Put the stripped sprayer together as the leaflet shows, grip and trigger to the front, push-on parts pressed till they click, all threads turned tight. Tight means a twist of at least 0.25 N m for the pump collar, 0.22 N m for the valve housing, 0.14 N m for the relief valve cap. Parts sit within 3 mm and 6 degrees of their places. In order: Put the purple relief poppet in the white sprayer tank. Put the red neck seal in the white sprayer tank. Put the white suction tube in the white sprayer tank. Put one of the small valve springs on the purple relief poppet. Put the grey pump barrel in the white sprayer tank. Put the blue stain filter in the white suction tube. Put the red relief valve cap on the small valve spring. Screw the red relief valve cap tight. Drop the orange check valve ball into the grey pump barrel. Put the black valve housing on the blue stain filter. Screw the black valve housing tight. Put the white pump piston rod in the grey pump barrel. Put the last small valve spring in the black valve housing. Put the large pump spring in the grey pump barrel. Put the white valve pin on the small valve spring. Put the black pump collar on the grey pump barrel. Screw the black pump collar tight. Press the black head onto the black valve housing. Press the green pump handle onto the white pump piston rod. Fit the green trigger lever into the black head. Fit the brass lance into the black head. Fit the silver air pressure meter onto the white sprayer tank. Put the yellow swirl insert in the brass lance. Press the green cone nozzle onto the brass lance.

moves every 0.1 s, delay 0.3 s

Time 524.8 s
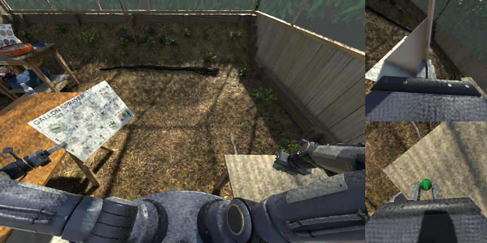C549 R614653305510598518588499452027e577537255 L342641332553515583577449461003e370584262 E500549

R454480525500486500500
R455480525501486501500
R455479525501486501500
R454479526500485501500
R455480525500485501500
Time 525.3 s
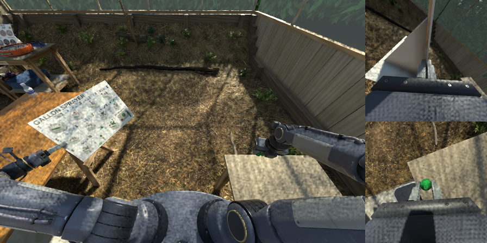C549 R589642319506598520597499477027e577537246 L342641331553515583577449461003e370584262 E500549

R454480526500485501500
R454479526500486500500
R455479525500486500500
R455479525500485501500
R455480525501485501500
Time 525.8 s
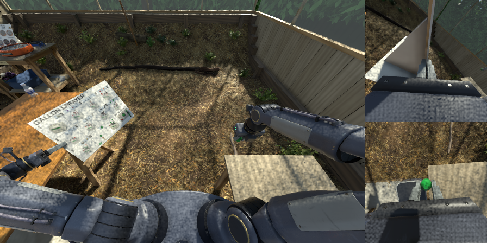C549 R565631333500598520600500503027e576537252 L342641331553515583577449460003e370584262 E500549

R455480524501486501500
R454479525500486500500e480500526
R455479525500486500500
R455479525500485500500
R456479525501485501500
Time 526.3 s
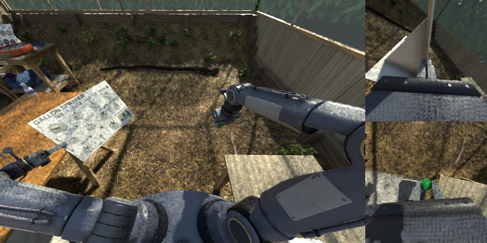C549 R540620346494598520596500529027e570536264 L342641331553515583577450460003e370584262 E500549

R455479525501486501500
R458481522500487501500
R474488513500491500500
R492496504
hold
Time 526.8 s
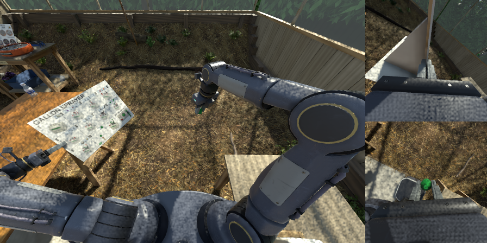C549 R516609360489598517584500553027e558538279 L342641331553515583577449460003e370584262 E500549

R502499499
hold
B500500498
B500501494
B500502489
B500503485
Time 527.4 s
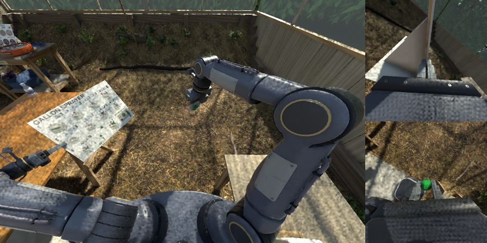C549 R511608362488598517582500558027e554539284 L343641331553515583577449461003e370584262 E500549

B500504481
B500504476
B500505471
B500506468
B500507464
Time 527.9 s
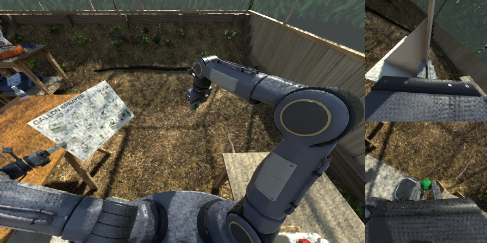C549 R511608362488598517582500558027e554539284 L342641331553515583577449461003e370584262 E500549

B501507459
B501508455
B501509451
B500511447
B500512443
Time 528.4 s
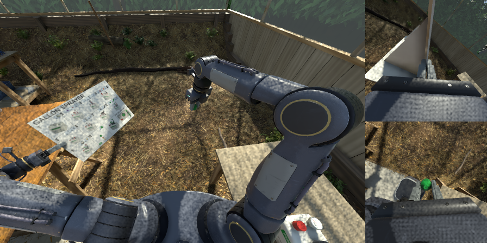C549 R511608362488598517582500558027e555539284 L343641331553515583577449460003e370584262 E500549

B500512439
B500511437
B501511435
B502511432
B502512427
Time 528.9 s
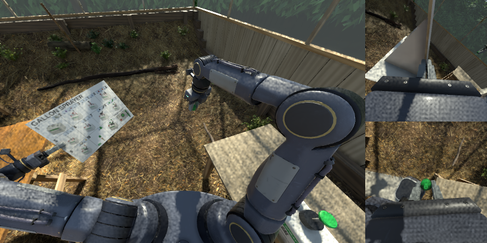C549 R509607360488598517582500558027e552539280 L341640329553515583577450460003e367585258 E500549

B501513425
B501514423
B501514423
B501514420
B502514418
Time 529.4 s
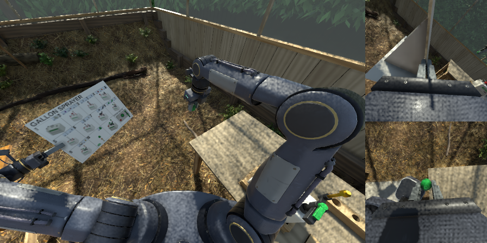C549 R509607359488598517582500558027e551539279 L340640328553515583577449460003e366585258 E500549

B502514416
B501515413
B501516412
B501516413
B501516412
